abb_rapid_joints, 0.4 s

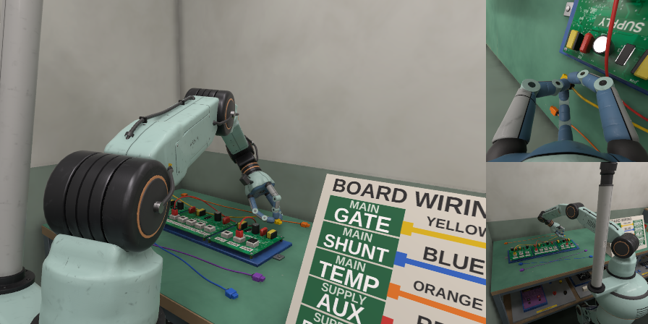R joints -25 61 50 -36 94 -41, 543 122 53, -17 -68 -71, 17 69 -70, 5, tips 0 -3 139, 13 2 144, -14 2 144. Torso joints 243. Base. Camera -265 -402 401, 77 61 -19, 63 -78 1
MoveAbsJ [-25.4,60.6,49.6,-36.4,93.8,-41.4], vmax, fine, tool0;
g_MoveTo 4.5;
Set_thumb [0.0,-3.2,138.8];
Set_index [12.8,2.3,143.8];
Set_middle [-14.5,1.9,144.4];
Set_torso [242.9];
Set_base [0.0,0.0,0.0];

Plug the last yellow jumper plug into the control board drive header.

MoveAbsJ [-27.9,51.1,61.6,-36.4,86.0,-24.1], vmax, fine, tool0;
g_MoveTo 8.4;
Set_thumb [0.0,4.3,134.8];
Set_index [-14.0,-8.1,125.8];
Set_middle [12.9,-8.0,126.2];
